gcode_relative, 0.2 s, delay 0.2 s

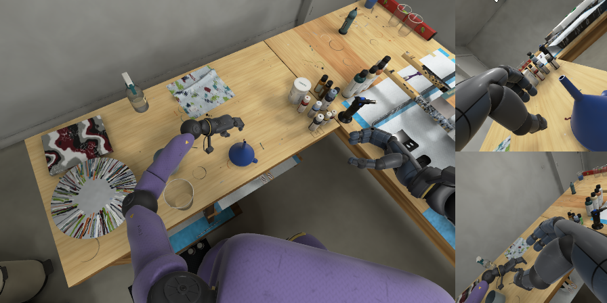R 424 -38 478, 5 92 -38, 97 -13 -19, 50, tips 17 8 106, 26 73 107, 7 73 107. L 596 249 128, 30 -32 -90, -61 67 -43, 38, tips 17 -13 106, 26 -67 107, 7 -67 107. Camera 158 209 906, 40 5 -91, 23 -97 5

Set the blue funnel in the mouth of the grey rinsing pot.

T1 G91 G1 X12.3 Y7.1 Z-21.6 A5.0 B2.2 C-0.2 S34.1
T1 M100 (thumb) -0.4 -1.1 0.5
T1 M100 (index) 0.0 -4.1 0.0
T1 M100 (middle) 0.0 -5.4 0.0
T2 G91 G1 X-17.6 Y-9.8 Z17.8 A0.2 B-0.1 C-5.1 S45.4
